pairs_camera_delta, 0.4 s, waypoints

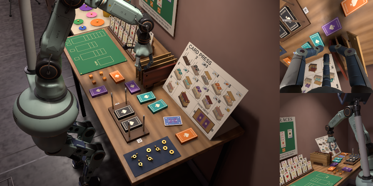R 9 -135 1424, -6 76 64, 51 -53 68, 19, tips 0 -17 146, 15 9 145, -15 9 145. Base. Camera 1079, 0 -71 -71

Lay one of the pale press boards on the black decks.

position x=+37 y=-54 z=+59 rotation rx=-0.4 ry=-24.2 rz=-23.8 grip=+5 thumb thumb_x=+0 thumb_y=-3 thumb_z=+1 index index_x=+2 index_y=+1 index_z=+1 middle middle_x=-3 middle_y=+1 middle_z=+1 | base forward=+0 left=+0 turn_left=+0.0
